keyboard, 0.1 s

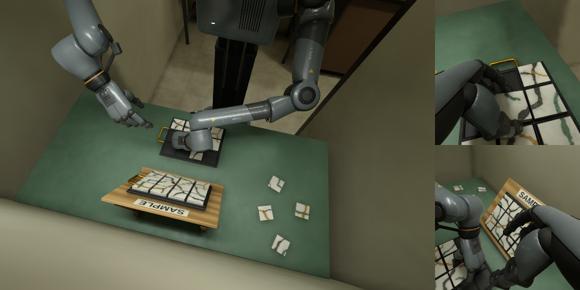R -203 547 350, 37 91 19, 36 4 -93, 42, tips 17 6 124, 27 86 125, 6 44 75, -13 40 66. L -93 790 398, 17 90 40, 99 -15 -8, 30, tips 17 -15 124, 26 -78 125, 6 -45 63, -14 -43 56. Base. Camera 825, 5 91 42, 100 -5 0

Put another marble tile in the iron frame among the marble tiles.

R> x1 L> w1 thumb 0 2 0 index 0 -2 0
